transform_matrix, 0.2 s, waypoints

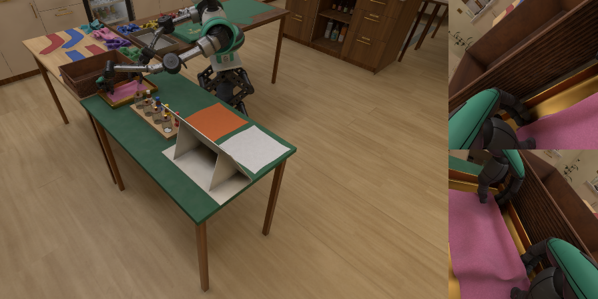R 550 95 843, -1 0 -100, 95 -31 -1, 26, tips 15 26 124, 24 67 126, 6 68 125, -10 40 66, -22 39 60. L 703 187 844, 0 -1 -100, -67 74 0, 25, tips 15 -27 124, 24 -68 125, 6 -67 125, -10 -40 66, -21 -39 60. Base. Camera 295 1761 1792, -13 -71 -69, -99 17 2
right matrix: 0.307 0.952 -0.008 0.550 0.952 -0.307 -0.002 0.095 -0.005 -0.007 -1.000 0.843; gripper: 0.026; thumb: 0.015 0.026 0.124; index: 0.024 0.067 0.126; middle: 0.006 0.068 0.125; ring: -0.010 0.040 0.066; little: -0.022 0.039 0.060
left matrix: -0.744 -0.668 -0.001 0.703 -0.668 0.744 -0.007 0.187 0.006 -0.004 -1.000 0.844; gripper: 0.025; thumb: 0.015 -0.027 0.124; index: 0.024 -0.068 0.125; middle: 0.006 -0.067 0.125; ring: -0.010 -0.040 0.066; little: -0.021 -0.039 0.060
base: 0.000 0.000 0.000

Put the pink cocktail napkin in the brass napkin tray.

right matrix: 0.307 0.952 -0.009 0.550 0.952 -0.307 -0.002 0.094 -0.004 -0.008 -1.000 0.843
left matrix: -0.745 -0.667 -0.002 0.704 -0.667 0.745 -0.006 0.186 0.006 -0.003 -1.000 0.845; gripper: 0.027; thumb: 0.015 -0.026 0.124; index: 0.024 -0.067 0.125; middle: 0.006 -0.070 0.126; ring: -0.010 -0.040 0.065
